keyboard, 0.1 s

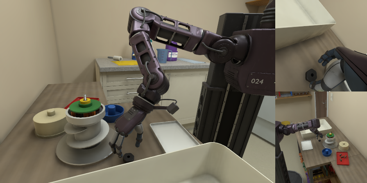R -15 289 328, 0 100 1, -82 1 -57, 48, tips 13 9 104, 20 70 105, 5 70 105, -8 34 55, -17 33 50. Base. Camera 1139, 1 34 94, 100 -4 0

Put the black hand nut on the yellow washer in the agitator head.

-
